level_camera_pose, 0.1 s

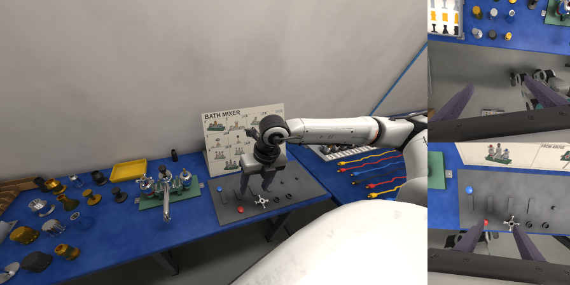R 145 461 289, 0 100 0, 98 0 18, 72. L -436 261 -48, 0 100 0, 87 0 50, 128. Base. Head -30 40. Camera 572, 0 64 77, 100 0 0
R536615322500600500598500518072 L391565238500600500587500550128 B500500500 E500500

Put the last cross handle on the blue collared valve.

R545620321500600500598500518072 E501500
